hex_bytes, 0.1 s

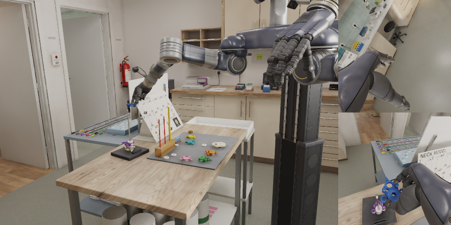R -206 279 1461, -42 89 -18, -36 1 93, 26, tips 15 19 124, 15 73 125, 6 45 63, -10 43 56, -22 42 51. L 258 67 577, 0 100 0, 92 0 40, 96, tips 15 12 123, 21 -106 124, 4 -106 125, -13 -107 122, -28 -104 102. Base. Camera 565, -1 23 97, 100 4 0

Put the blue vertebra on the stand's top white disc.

8458428307D780684BE3B8008008008008008008008008008008008008008008008057FF7FF800800800000800800800800800800800800800800800800800800800800800800
